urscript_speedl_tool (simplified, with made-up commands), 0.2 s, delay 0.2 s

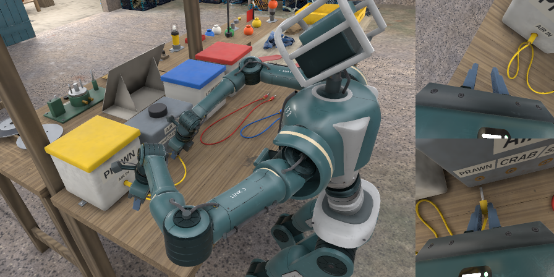R -181 760 961, -38 89 25, 54 -1 84, 14. L -255 686 647, -36 93 10, 25 -1 97, 30. Base. Camera 816, -4 58 81, 100 7 0

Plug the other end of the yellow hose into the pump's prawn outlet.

right: speedl(in_tool([0.036, 0.003, 0.018, 0.00, 0.00, 0.00]), a=5)
right: rq_move(254)
left: speedl(in_tool([0.000, 0.000, 0.000, 0.00, 0.00, 0.00]), a=5)
left: rq_move(185)
set_base([0.000, 0.000, 0.00])
